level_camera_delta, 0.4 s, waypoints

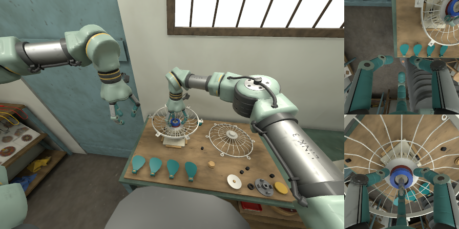R 18 431 458, 0 100 0, 27 0 -96, 61, tips 0 -39 147, 33 19 146, -33 19 147. L -184 295 341, 1 100 1, 92 -1 40, 42, tips 0 29 146, 25 -15 146, -26 -14 146. Base. Camera 594, 0 64 77, 100 0 0

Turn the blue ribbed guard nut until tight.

R500500500500373500500t500501500i499500500m499501500 L500500500500500500501t500500500i500500500m500500500 B500500500
